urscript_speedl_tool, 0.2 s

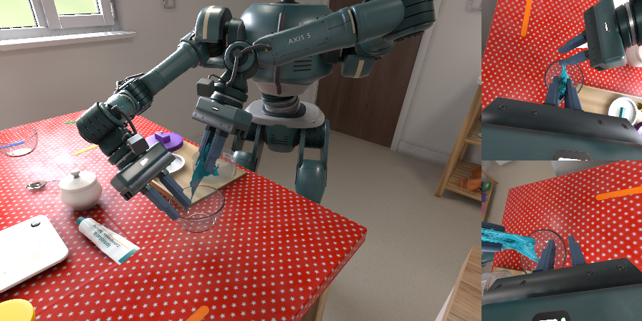R -118 360 446, 64 73 -22, -48 16 -86, 26. L -68 293 501, -34 87 -37, -73 0 68, 12. Base. Camera 1196, 0 50 87, 100 0 0

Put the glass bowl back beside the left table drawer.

speedl(in_tool([-0.040, 0.000, 0.048, 0.00, 0.00, 0.00]), a=5) # right
rq_move(199) # right
speedl(in_tool([0.000, 0.000, 0.000, 0.00, 0.00, 0.00]), a=5) # left
rq_move(229) # left
set_base([0.000, 0.000, 0.00])
